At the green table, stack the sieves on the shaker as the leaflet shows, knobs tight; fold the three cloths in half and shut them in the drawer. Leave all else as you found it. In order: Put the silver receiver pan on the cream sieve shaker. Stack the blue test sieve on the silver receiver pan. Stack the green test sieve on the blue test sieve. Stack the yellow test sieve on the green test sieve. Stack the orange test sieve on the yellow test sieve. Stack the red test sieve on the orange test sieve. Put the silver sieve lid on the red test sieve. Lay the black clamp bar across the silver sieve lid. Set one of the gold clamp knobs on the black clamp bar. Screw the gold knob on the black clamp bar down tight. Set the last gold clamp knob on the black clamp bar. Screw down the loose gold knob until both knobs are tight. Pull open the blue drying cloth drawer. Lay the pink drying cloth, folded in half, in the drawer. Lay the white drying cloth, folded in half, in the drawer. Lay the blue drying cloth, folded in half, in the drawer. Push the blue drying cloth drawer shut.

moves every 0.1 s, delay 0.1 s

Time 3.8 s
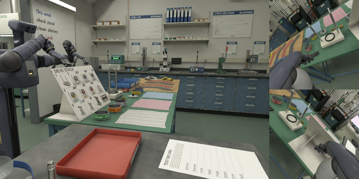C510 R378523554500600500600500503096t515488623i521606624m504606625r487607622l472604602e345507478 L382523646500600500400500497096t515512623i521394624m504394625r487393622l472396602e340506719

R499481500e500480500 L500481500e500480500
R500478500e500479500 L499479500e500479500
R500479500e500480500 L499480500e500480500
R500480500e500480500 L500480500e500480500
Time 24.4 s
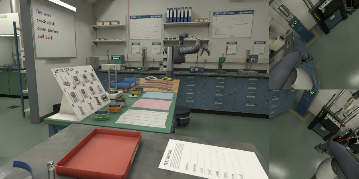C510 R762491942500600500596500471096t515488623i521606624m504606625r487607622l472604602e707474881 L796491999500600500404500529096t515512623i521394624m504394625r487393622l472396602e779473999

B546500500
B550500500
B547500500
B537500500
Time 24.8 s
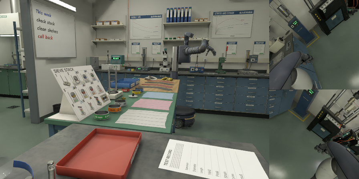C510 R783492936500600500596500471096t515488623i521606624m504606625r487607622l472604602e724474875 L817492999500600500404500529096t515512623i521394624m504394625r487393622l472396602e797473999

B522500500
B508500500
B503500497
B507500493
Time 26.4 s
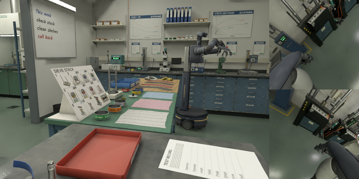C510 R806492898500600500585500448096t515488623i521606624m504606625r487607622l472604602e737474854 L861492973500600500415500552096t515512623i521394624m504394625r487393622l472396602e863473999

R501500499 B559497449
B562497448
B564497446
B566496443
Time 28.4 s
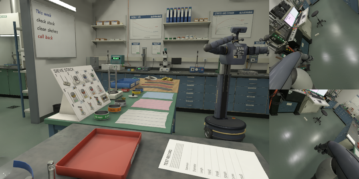C510 R786492760500600500510500400096t515488623i521606624m504606625r487607622l472604602e709474790 L878492762500600500490500600096t515512623i521394624m504394625r487393622l472396602e949473814

R499500501 B558497452
B555497456
B552497458
B548498461
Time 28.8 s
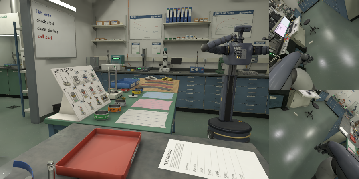C510 R770492742500600500494500400096t515488623i521606624m504606625r487607622l472604602e699474782 L862492728500600500506500600096t515512623i521394624m504394625r487393622l472396602e940473768

B545498466
B541498468
B537499471
B533499477
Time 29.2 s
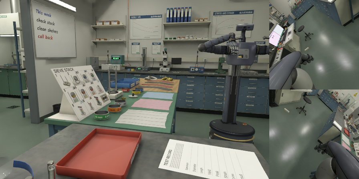C510 R756492729500600500482500402096t515488623i521606624m504606625r487607622l472604602e690474778 L845492705500600500518500598096t515512623i521394624m504394625r487393622l472396602e927473734

R501499501 L501499502 B529499479
B525499482
B520500487
B516500491
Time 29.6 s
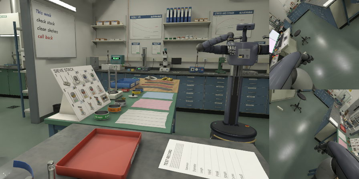C510 R746492722500600500475500403096t515488623i521606624m504606625r487607622l472604602e684474776 L834492691500600500525500597096t515512623i521394624m504394625r487393622l472396602e917473713

B511500492
B506500494
B503500497
L501499502 B507500497
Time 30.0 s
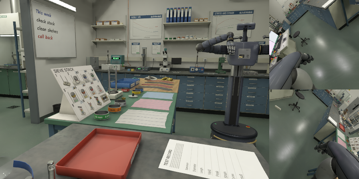C510 R744492719500600500473500404096t515488623i521606624m504606625r487607622l472604602e682474773 L831492687500600500527500596096t515512623i521394624m504394625r487393622l472396602e913473705

B517500498
B529500500
B540500503
B549500504
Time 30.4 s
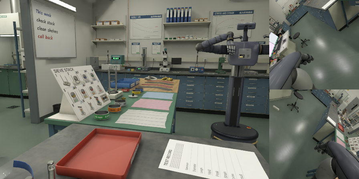C510 R741491712500600500472500404096t515488623i521606624m504606625r487607622l472604602e679474768 L828491679500600499528501596096t515512623i521394624m504394625r487393622l472396602e910473697

B556501504
B560501504
R501500500 B563501502
B564501501
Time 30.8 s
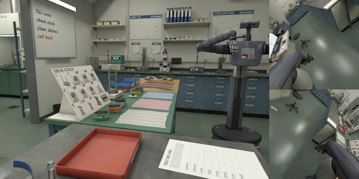C510 R734492686500600500473500404096t515488623i521606624m504606625r487607622l472604602e673474744 L821492654500600500527500596096t515512623i521394624m504394625r487393622l472396602e904473675

B562501501
B558501500
B553501499
B545500499
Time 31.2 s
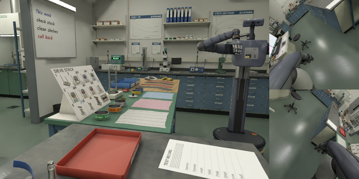C510 R727492659500600500473500404096t515488623i521606624m504606625r487607622l472604602e666474717 L814492627500600500527500596096t515512623i521394624m504394625r487393622l472396602e897473649

B535500498
B524500499
B512500500
hold
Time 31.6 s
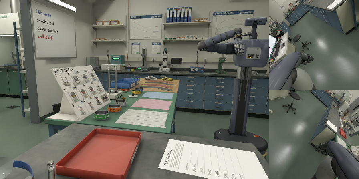C510 R723492646500600501473501404096t515488623i521606624m504606625r487607622l472604602e661474701 L810492613500600501527499596096t515512623i521394624m504394625r487393622l472396602e893473633

hold
hold
hold
hold
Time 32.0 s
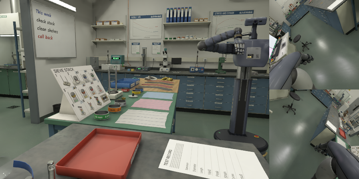C510 R724492647500600500473500404096t515488623i521606624m504606625r487607622l472604602e661474700 L810491615500600500527500596096t515512623i521394624m504394625r487393622l472396602e892473632

hold
hold
hold
B501500500
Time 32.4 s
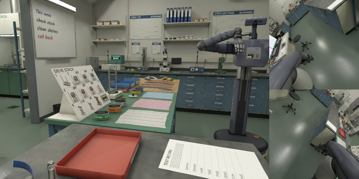C510 R723492646500600500473500404096t515488623i521606624m504606625r487607622l472604602e661474700 L810492614500600500527500596096t515512623i521394624m504394625r487393622l472396602e892473632

B506500500
B512500500
B519500501
B525500501
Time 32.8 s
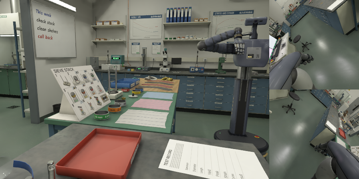C510 R722492644500600500473500404096t515488623i521606624m504606625r487607622l472604602e660474698 L809491611500600500527500596096t515512623i521394624m504394625r487393622l472396602e891473629

B530500501
B536500501
B541500501
B546500501
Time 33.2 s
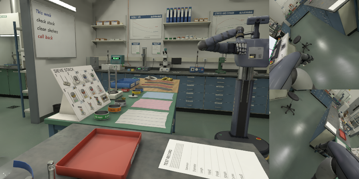C510 R718492629500600500473500404096t515488623i521606624m504606625r487607622l472604602e657474685 L805492597500600500527500596096t515512623i521394624m504394625r487393622l472396602e888473617

B551500501
B556500501
B559500500
B562500500
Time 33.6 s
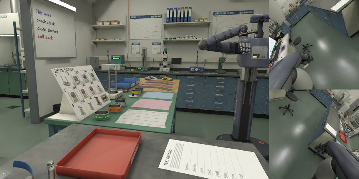C510 R712492606500600500473500404096t515488623i521606624m504606625r487607622l472604602e651474663 L799492574500600500527500596096t515512623i521394624m504394625r487393622l472396602e882473595

B565500501
B568500501
B569500500
B570500500
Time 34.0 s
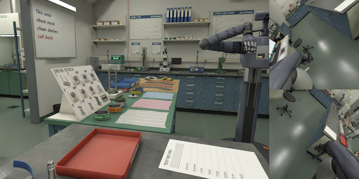C510 R704492578500600500473500404096t515488623i521606624m504606625r487607622l472604602e643474635 L791492546500600500527500596096t515512623i521394624m504394625r487393622l472396602e875473567

B571500501
B571500501
B571500500
B570500500
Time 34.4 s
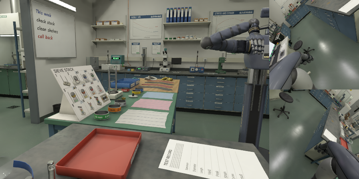C510 R696492547500600500473500404096t515488623i521606624m504606625r487607622l472604602e634474605 L783492515500600500527500596096t515512623i521394624m504394625r487393622l472396602e866473537

B568500501
B566500501
B563500500
B560500500
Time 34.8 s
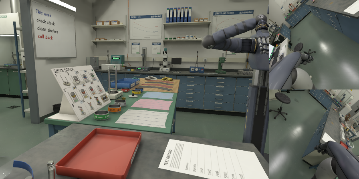C510 R688492517500600500473500404096t515488623i521606624m504606625r487607622l472604602e626474575 L775492486500600500526500596096t515512623i521394624m504394625r487393622l472396602e858473508

B556500501
B552500501
B548500500
B543500500
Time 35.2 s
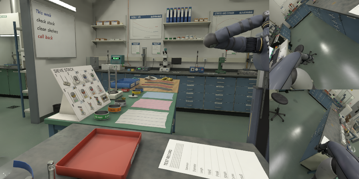C510 R682492494500600500474500404096t515488623i521606624m504606625r487607622l472604602e620474550 L769492462500600500526500596096t515512623i521394624m504394625r487393622l472396602e852473483

B538500500
B532500500
B526500500
B520500500
